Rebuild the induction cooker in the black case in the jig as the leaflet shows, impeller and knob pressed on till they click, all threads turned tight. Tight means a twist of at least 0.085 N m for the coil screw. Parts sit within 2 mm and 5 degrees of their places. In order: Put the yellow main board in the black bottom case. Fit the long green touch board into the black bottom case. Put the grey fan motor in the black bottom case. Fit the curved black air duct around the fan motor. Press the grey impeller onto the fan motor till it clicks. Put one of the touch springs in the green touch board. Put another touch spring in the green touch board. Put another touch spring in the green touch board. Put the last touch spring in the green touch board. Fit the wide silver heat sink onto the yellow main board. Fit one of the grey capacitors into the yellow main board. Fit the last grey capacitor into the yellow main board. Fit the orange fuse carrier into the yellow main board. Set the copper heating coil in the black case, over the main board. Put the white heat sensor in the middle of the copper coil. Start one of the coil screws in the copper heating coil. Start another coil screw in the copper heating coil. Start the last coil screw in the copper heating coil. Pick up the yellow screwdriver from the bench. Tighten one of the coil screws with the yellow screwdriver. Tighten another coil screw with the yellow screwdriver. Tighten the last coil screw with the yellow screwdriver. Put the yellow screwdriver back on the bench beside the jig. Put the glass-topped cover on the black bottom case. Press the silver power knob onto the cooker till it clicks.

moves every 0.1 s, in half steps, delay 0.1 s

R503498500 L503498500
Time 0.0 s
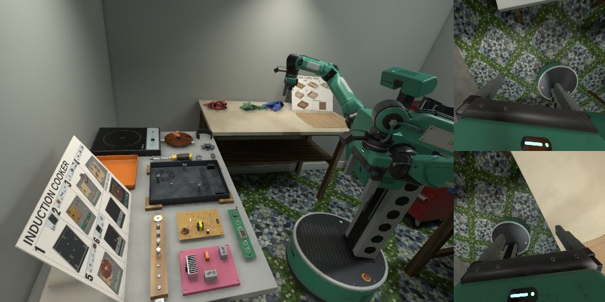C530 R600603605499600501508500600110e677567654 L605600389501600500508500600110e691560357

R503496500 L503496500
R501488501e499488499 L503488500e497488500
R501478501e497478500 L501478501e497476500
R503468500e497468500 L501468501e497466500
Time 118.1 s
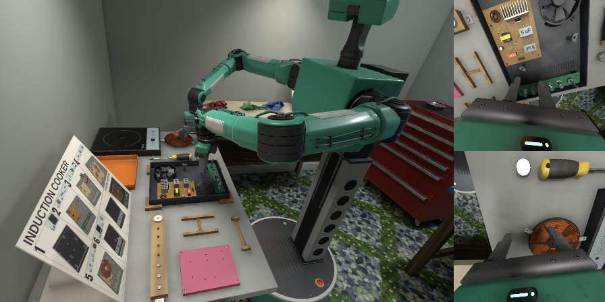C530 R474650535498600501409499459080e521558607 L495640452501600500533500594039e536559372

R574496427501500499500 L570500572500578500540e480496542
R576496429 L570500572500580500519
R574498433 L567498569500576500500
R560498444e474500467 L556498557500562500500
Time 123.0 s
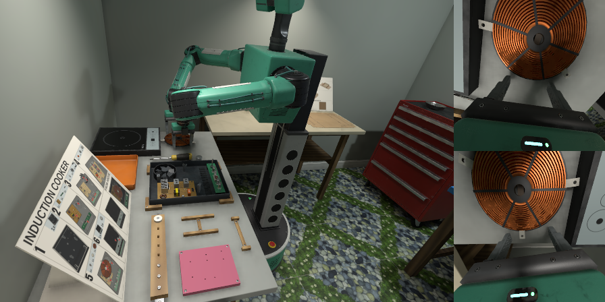C530 R440664567499600501409500459080e454567648 L458664529501600499592499540080e474574445

R509502483 L497502514
R506494494 L501494504
R507470496 L503468506
R510442493e501468507 L506442503
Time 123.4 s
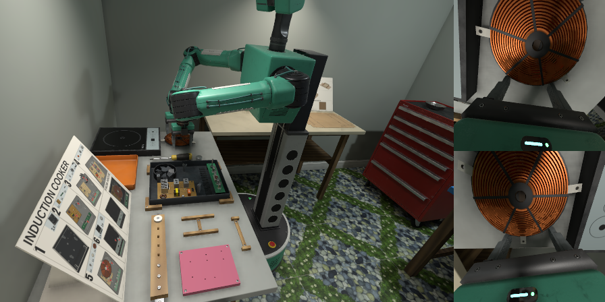C530 R440662566499600502409500460081e454567648 L458662531502600499592499540081e474573447

R519434465499502501500 L510434473503502503500
R525444431499506501500 L514442437503506503500
R528466403499508499500 L514466408503508500500e529466413
R528486394499508499500 L513488398503508500500e536472411
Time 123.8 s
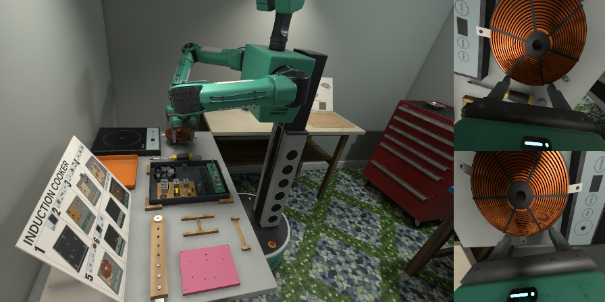C530 R444652554498600502407499463081e449563639 L461652518501600499593500537081e477565434

R528494391499508499500 L514494397503510500500
R531496391499508499500e465516398 L517494397501510501500
R532494393497508500500e470510395 L517494397501510501500
R531494391497508500500 L517496397500510500500
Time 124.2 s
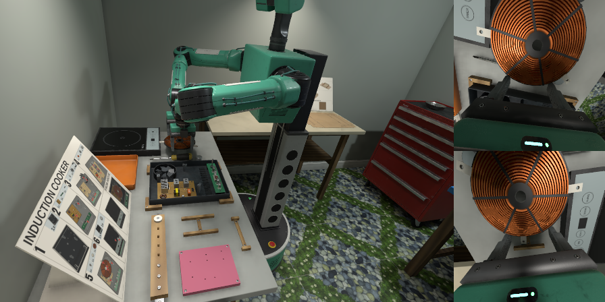C530 R449652532498600502405499470081e441565617 L463652495501600499595500530080e488561414

R531496391497508500500 L517498397500510500500
R531496391497510500500 L515496396501510501500
R530496393497510500500 L517494397501508501500e574486430
R528494391497508500500 L517494397501508501500e576482434
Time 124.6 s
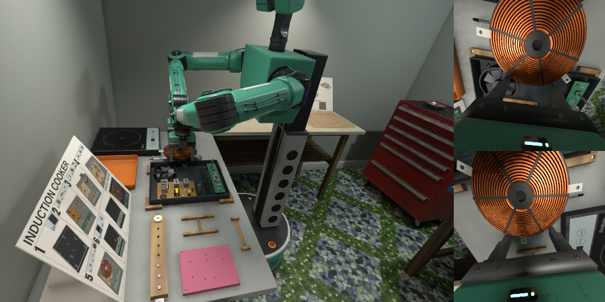C530 R455652509498600502403499477081e439570595 L467652472501600499597500523080e504558397

R528494391497508500500 L517496397503510500500e581488440
R530496393497510500500 L517496400501510499500e580492444
R530496393497510500500e511508439 L518496398500510500500e581490452
R528496397497508500500e524512404 L517498403501508501500e577492459
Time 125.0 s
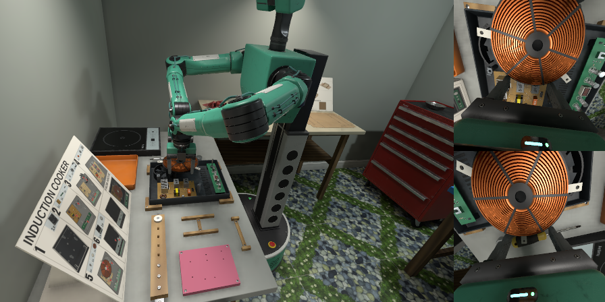C530 R461652486499600501401499484081e441572573 L470652449501600500599499516080e522555385

R522504414500508500500e527514413 L515504421500506500500
R516506437e522510439 L511506442500506500500
R509504469497504500500e513510468 L506504475
R503498492
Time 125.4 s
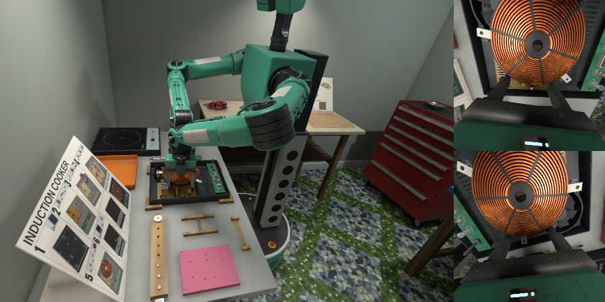C530 R465654472499600503401499488081e446575559 L472654435501600500599499512080e532555380

hold
hold
hold
R500500497 L501502504501500501500
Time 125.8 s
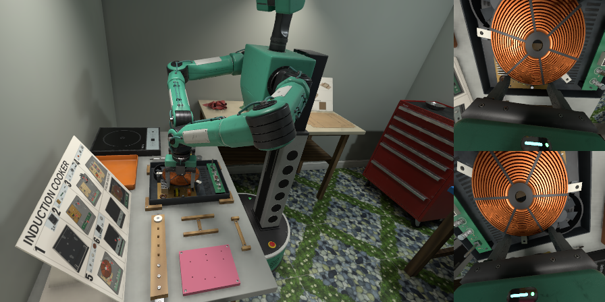C530 R465654472499600502401499488081e446575559 L472654435501600499599499512080e532555380

R499502499499500501500 L500504506503500503500
R500504500 L501504507
R500502500 L501502507
R500500500499498501500 L504500507501498501500
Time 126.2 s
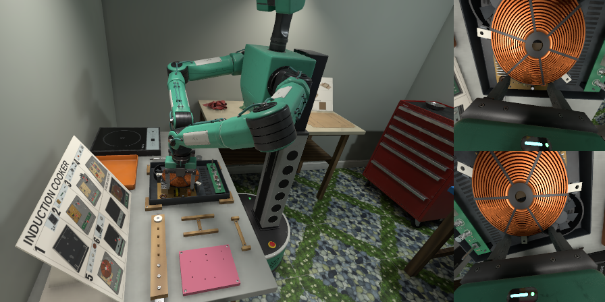C530 R464655472498600502401499487081e446576559 L471655435500600500599500512080e532556380

L504498507
R503498500499504499500 L500498506500504500500
R506498500499508499500 L497498506501508499500
hold
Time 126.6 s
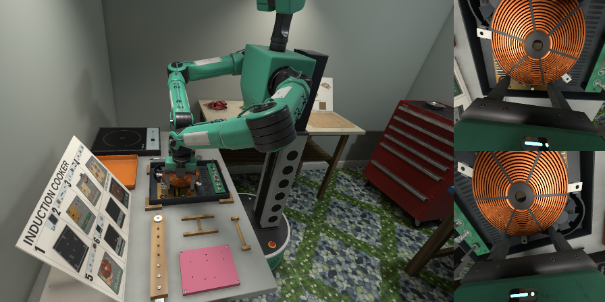C530 R465655472498600503401499489080e446576559 L471656435500600500599500511080e532556380

L501498507
R500502500 L503502506
R500504500 L503504506
hold
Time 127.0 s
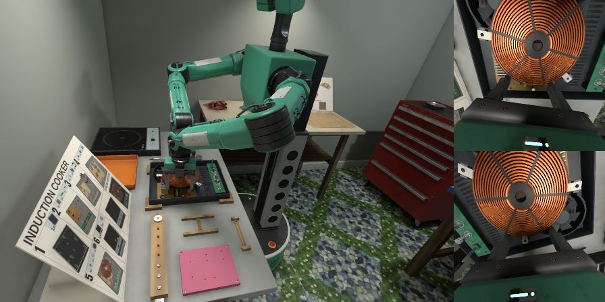C530 R465656472498600503401499489081e446576558 L471656435500600500599500510080e531556380

hold
R500498511 L504498496
R498492521499500501500 L504492487
R495468527499492501500 L502468484500496500500
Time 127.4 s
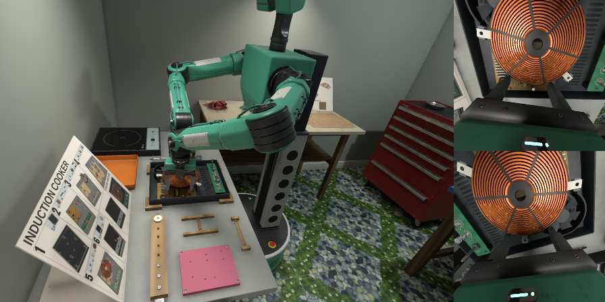C530 R464655474498600502401498490080e445576560 L471656433500600501599500510080e533556379

R491448531500482500500 L499448484500490500500
R482460556500458500500 L488460462500468500500
R472484583500434497460e475472577 L477480430500444500462e521492493
R465498596500424497460e478476589 L471494416500432500500
